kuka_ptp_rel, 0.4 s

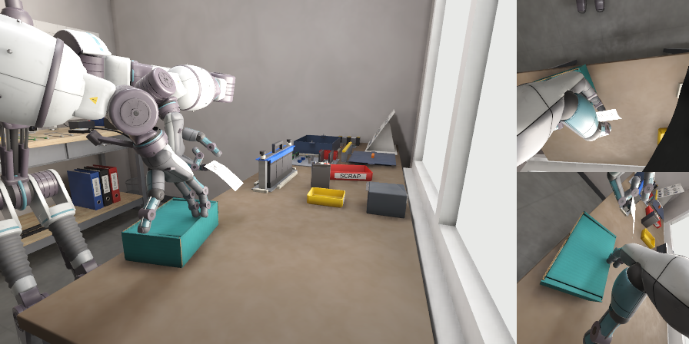R joints 121 33 -113 103 98 -43 -37, 680 -3 99, 21 -17 -96, -11 97 -20, 119, tips 21 -29 142, 29 145 144, 5 146 144. L joints 102 56 -88 137 52 -93 -64, 588 237 181, 78 45 -44, 29 36 89, 11, tips 21 -36 153, 23 -80 155, 9 -54 93. Torso joints 470. Base. Camera 1136 -410 364, -50 83 -26, 86 52 0

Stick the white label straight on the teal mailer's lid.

R: PTP_REL {A1 0.97, A2 1.56, A3 0.74, A4 0.89, A5 1.07, A6 -1.36, A7 -1.25}
L: PTP_REL {A1 -0.16, A2 -2.24, A3 0.01, A4 -0.41, A5 -0.14, A6 -1.21, A7 1.39}
L: GRIP(11.1)
